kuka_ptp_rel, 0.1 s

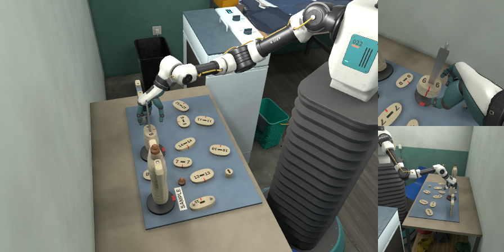R joints 17 44 82 40 -61 33, 529 -518 169, 17 27 -95, 85 -53 0, 42, tips 15 8 124, 15 86 126, 6 44 73, -10 41 61, -21 39 57. Torso joints 457. Base. Camera 1062 231 979, -52 -52 -68, -71 70 0

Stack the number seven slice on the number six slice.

PTP_REL {A1 -1.07, A2 -0.89, A3 1.90, A4 -4.31, A5 -1.31, A6 5.57}
GRIP(41.5)
